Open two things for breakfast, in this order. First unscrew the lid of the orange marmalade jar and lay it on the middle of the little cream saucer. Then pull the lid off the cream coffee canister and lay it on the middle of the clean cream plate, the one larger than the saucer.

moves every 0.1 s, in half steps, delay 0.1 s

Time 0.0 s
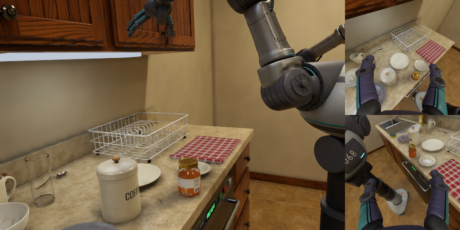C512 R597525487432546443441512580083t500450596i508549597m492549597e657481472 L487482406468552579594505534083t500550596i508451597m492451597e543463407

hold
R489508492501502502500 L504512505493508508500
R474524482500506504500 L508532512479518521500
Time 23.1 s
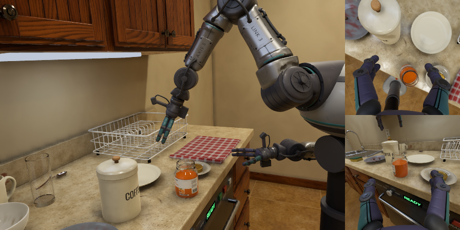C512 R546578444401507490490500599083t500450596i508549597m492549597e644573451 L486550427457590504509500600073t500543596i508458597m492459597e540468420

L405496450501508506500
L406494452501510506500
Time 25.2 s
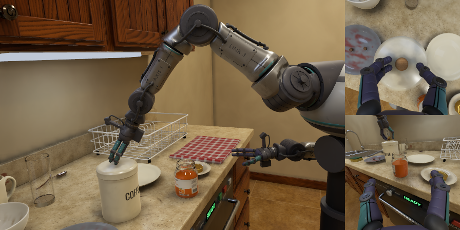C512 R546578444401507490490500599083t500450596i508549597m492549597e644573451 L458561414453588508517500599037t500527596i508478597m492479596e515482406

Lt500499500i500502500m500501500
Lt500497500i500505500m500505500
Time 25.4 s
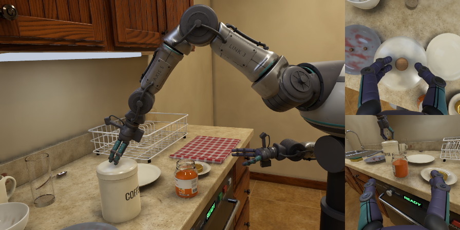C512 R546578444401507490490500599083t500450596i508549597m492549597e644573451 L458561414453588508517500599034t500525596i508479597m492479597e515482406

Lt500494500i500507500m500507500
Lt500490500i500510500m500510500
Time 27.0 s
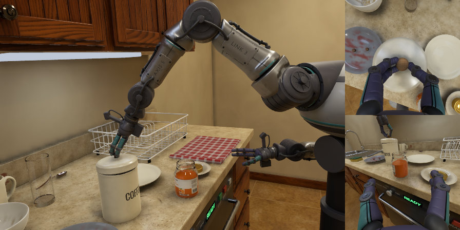C512 R546578444401507490490500599083t500450596i508549597m492549597e644573451 L458556414453588508517500599011t500513595i508489596m492491596e517480406

L500480500e507490492
hold
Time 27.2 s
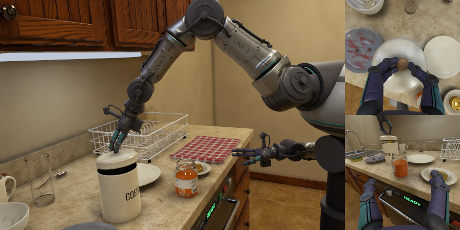C512 R546578444401507490490500599083t500450596i508549597m492549597e644573451 L458553414453588508517500599011t500513595i508489596m492491596e518478406

hold
hold
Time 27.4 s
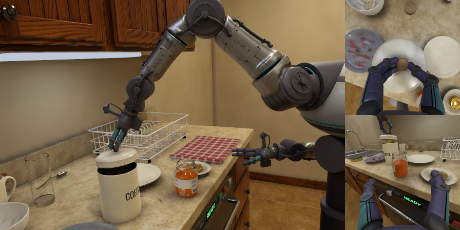C512 R546578444401507490490500599083t500450596i508549597m492549597e644573451 L457553414453588508517500599011t500513595i508489596m492491596e518477405

L502496528500506500500
L501494557500512500500i500516493m500512495
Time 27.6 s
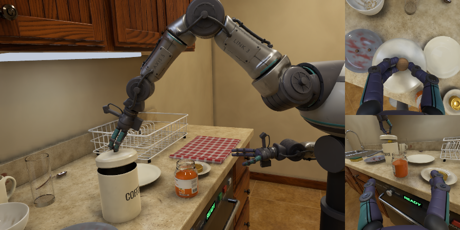C512 R546578444401507490490500599083t500450596i508549597m492549597e644573451 L458553415453588508517500599011t500513595i508489596m492491596e518477405

L499494582500516500500
L501496599500518500500
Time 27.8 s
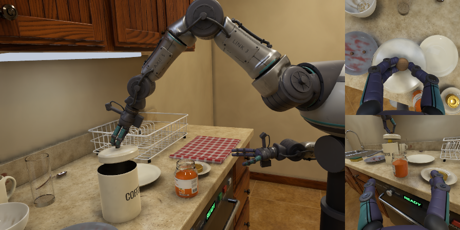C512 R546578444401507490490500599083t500450596i508549597m492549597e644573451 L458552422453588510522500597011t500513595i508489596m492491596e519478408

L500506606500520500500
L500522602500522500500
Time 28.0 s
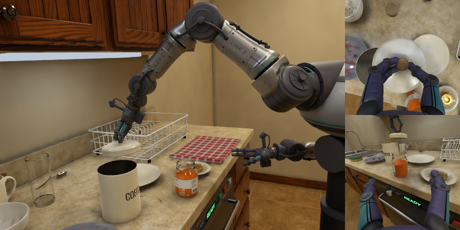C512 R546578444401507490490500600083t500450596i508549597m492549597e644573451 L458552433454588513529501596011t500513595i508489596m492491596e519479413

L499544587500522500500
L500562573500518500500
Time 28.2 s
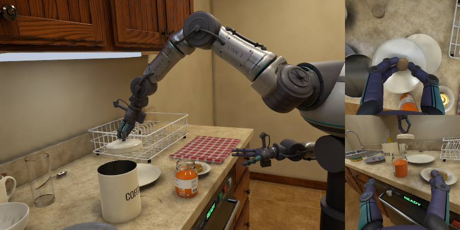C512 R546578444401507490490500600083t500450596i508549597m492549597e644573451 L457555444455588517537501593011t500513595i508489596m492491596e518483419

L500574560502516499500
L501580553502516499500
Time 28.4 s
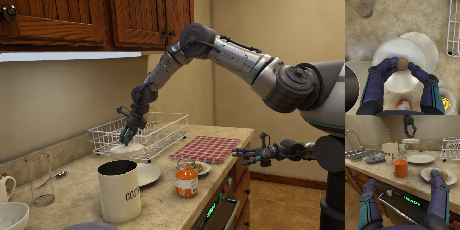C512 R546578444401507490490500600083t500450596i508549597m492549597e644573451 L457563451457588520543501591011t500513595i508489596m492491596e516489423

L499582549500516500500
L500580547501514502500
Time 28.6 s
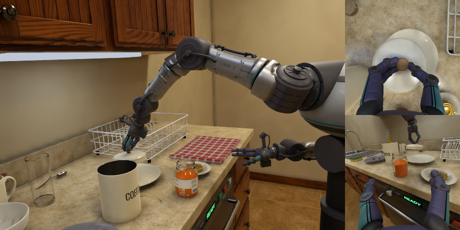C512 R546578444401507490490500600083t500450596i508549597m492549597e644573451 L457571457458588523548500588011t500513595i508489596m492491596e514496426

L500564538501512502500
L501544526500510500500
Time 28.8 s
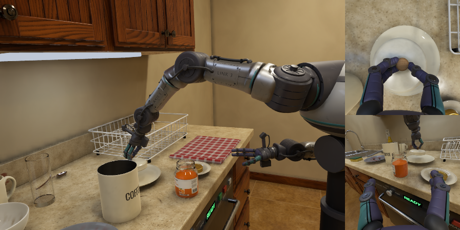C512 R546578444401507490490500599083t500450596i508549597m492549597e644573451 L457580462459588525552500585011t500513595i508489596m492491596e512505429

L500524513
hold
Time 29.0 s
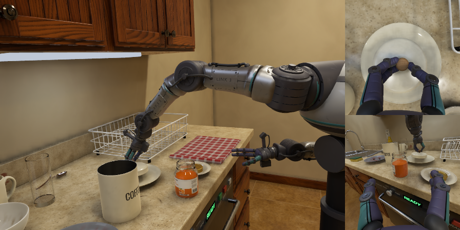C512 R546578444401507490490500599083t500450596i508549597m492549597e644573451 L457584464460588526555501584011t500513595i508489596m492491596e512511430

L501500502
hold
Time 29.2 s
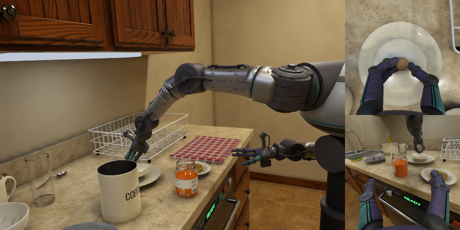C512 R546578444401507490490500599083t500450596i508549597m492549597e644573451 L457584464460588526555500583011t500513595i508489596m492491596e512512430

hold
hold
L498508501
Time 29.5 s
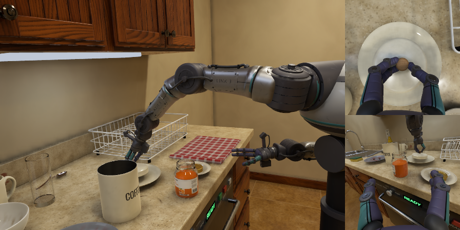C512 R546578444401507490490500599083t500450596i508549597m492549597e644573451 L457584465460588526555500584011t500513595i508489596m492491596e512512430

L498514501
L498518501
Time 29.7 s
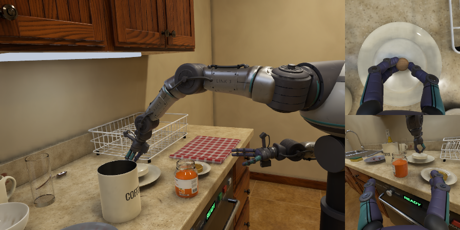C512 R546578444401507490490500599083t500450596i508549597m492549597e644573451 L457585465460588526555500584011t500513595i508489596m492491596e512513431

L498514501
L500512500
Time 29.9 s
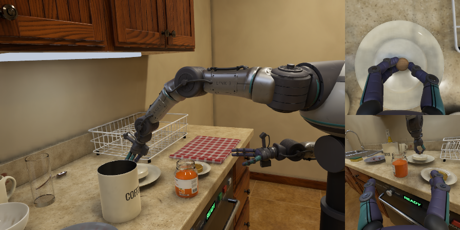C512 R546578444401507490490500599083t500450596i508549597m492549597e644573451 L457587465460588526555500584011t500513595i508489596m492491596e512515431

L500508500
L500504500
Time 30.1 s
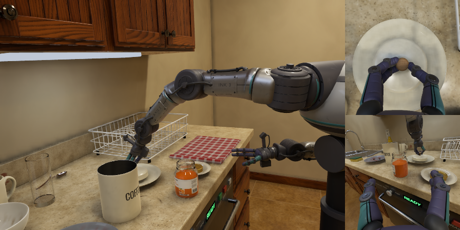C512 R546578444401507490490500599083t500450596i508549597m492549597e644573451 L457588465460588526555500584011t500513595i508489596m492491596e512517431

hold
hold
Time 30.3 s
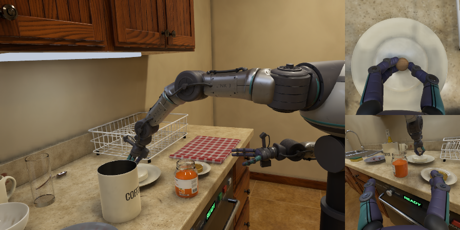C512 R546578444401507490490500599083t500450596i508549597m492549597e644573451 L457589465460588526555500583011t500513595i508489596m492491596e512517431

L500502500t500486494i500513495m500510496
Lt500495499i500504499m500503499
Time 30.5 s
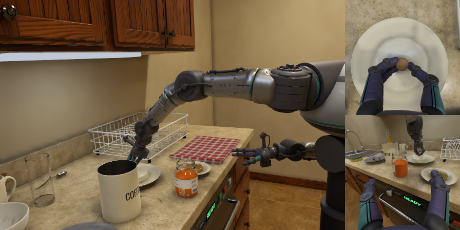C512 R546578444401507490490500599083t500450596i508549597m492549597e644573451 L457589465460588526555500583011t500513595i508489596m492491596e512517431

Lt500501500i500499500m500499500
L502494499
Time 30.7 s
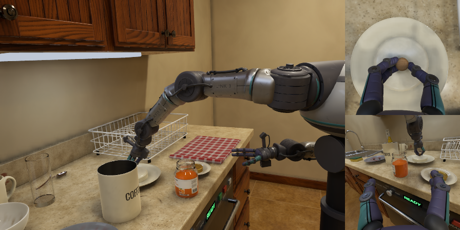C512 R546578444401507490490500599083t500450596i508549597m492549597e644573451 L457589465460588526555500583012t500513596i508488597m492490597e512518431

L505478497t500501500
L509460496i500500499m500500499
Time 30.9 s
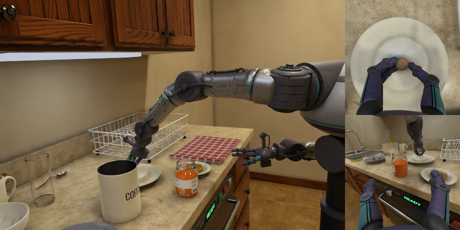C512 R546578444401507490490500599083t500450596i508549597m492549597e644573451 L457589465460588526555500584015t500515596i508487597m492489597e512517431

L514442491t500503500i500497500m500497500
L521428488t500507500i500493500m500491500
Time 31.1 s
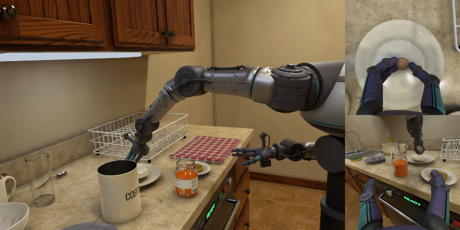C512 R546578444401507490490500599083t500450596i508549597m492549597e644573451 L458585465460588526555500584015t500515596i508487597m492489597e512513431

L531416481t500510500i500490500m500488500
L539410475t500512500i500488500m500486500
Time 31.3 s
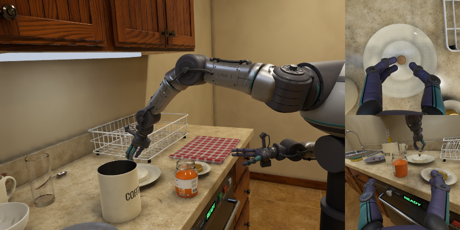C512 R546578444401507490490500599083t500450596i508549597m492549597e644573451 L460578463460588526555500583020t500517596i508485597m492487597e513504430

L542408471t500512500i500488500m500487500
L542410471t500512500i500487500m500487500
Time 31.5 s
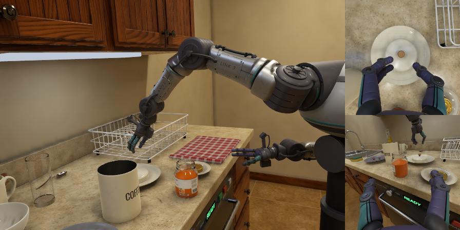C512 R546578444401507490490500599083t500450596i508549597m492549597e644573451 L464568461460588526555500583034t500524596i508478597m492479597e516494428

L535428477t500510500i500489500m500489500
L525448483t500506500
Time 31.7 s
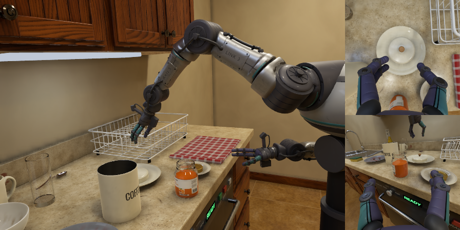C512 R546578444401507490490500599083t500450596i508549597m492549597e644573451 L468559458460588526555500584048t500531596i508471597m492471597e521484425

L514472491
hold
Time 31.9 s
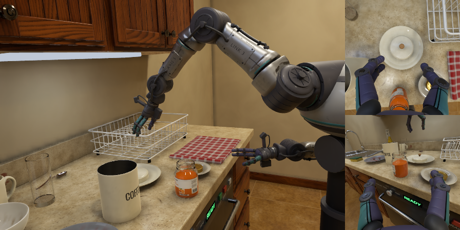C512 R546578444401507490490500599083t500450596i508549597m492549597e644573451 L471553456460588526555500584059t500536596i508465597m492466597e524479422

L502498499
hold
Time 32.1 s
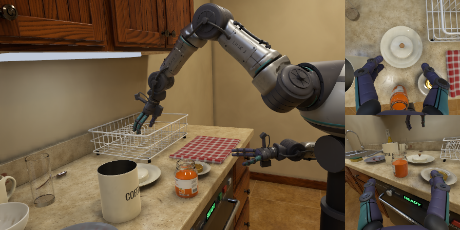C512 R546578444401507490490500599083t500450596i508549597m492549597e644573451 L471552455460588526555500584061t500537596i508464597m492464597e525478422

hold
hold
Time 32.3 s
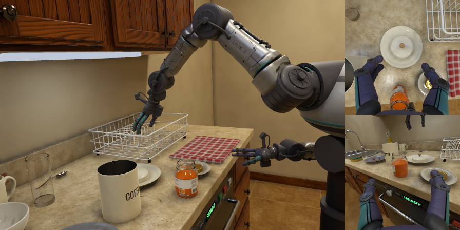C512 R546578444401507490490500599083t500450596i508549597m492549597e644573451 L472551455460588526555500584061t500537596i508464597m492464597e525478422

hold
hold
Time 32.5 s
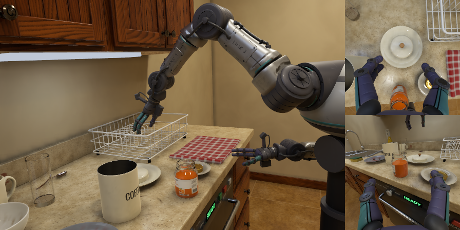C512 R546578444401507490490500599083t500450596i508549597m492549597e644573451 L472551455460588526555500584061t500537596i508464597m492464597e525478422

hold
hold
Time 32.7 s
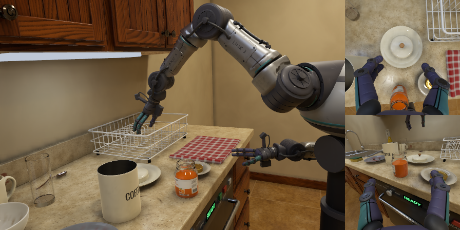C512 R546578444401507490490500599083t500450596i508549597m492549597e644573451 L472552455460588526555500584061t500537596i508464597m492464597e525478422

done
